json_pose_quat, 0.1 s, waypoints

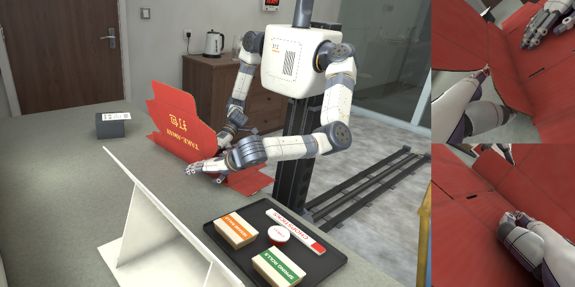R 468 13 751, 34 10 -93, 90 25 36, 42, tips 52 93 68, 29 144 96, 5 155 100, -13 146 97, -44 123 84. L 627 200 812, 3 -12 -99, -23 96 -13, 73, tips 31 -60 114, 27 -144 97, 4 -153 102, -17 -145 98, -40 -123 85. Base. Camera 1162 823 1366, -58 -69 -44, -78 62 6
{"right": {"position": [0.468, 0.013, 0.751], "rotation": [0.110, 0.595, 0.783, 0.144], "gripper": 0.042, "thumb": [0.052, 0.093, 0.068], "index": [0.029, 0.144, 0.096], "middle": [0.005, 0.155, 0.100], "ring": [-0.013, 0.146, 0.097], "little": [-0.044, 0.123, 0.084]}, "left": {"position": [0.627, 0.200, 0.812], "rotation": [0.006, -0.119, 0.991, -0.063], "gripper": 0.073, "thumb": [0.031, -0.060, 0.114], "index": [0.027, -0.144, 0.097], "middle": [0.004, -0.153, 0.102], "ring": [-0.017, -0.145, 0.098], "little": [-0.040, -0.123, 0.085]}, "base": [0.000, 0.000, 0.000]}

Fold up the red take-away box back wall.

{"right": {"position": [0.463, 0.011, 0.728], "rotation": [0.080, 0.599, 0.790, 0.101], "gripper": 0.027, "thumb": [0.051, 0.093, 0.067], "index": [0.020, 0.135, 0.105], "middle": [0.001, 0.143, 0.112], "ring": [-0.015, 0.135, 0.108], "little": [-0.048, 0.124, 0.081]}, "left": {"position": [0.622, 0.226, 0.805], "rotation": [0.010, -0.174, 0.983, -0.066], "thumb": [0.032, -0.060, 0.114], "ring": [-0.017, -0.145, 0.097]}, "base": [-0.001, 0.000, 0.000]}
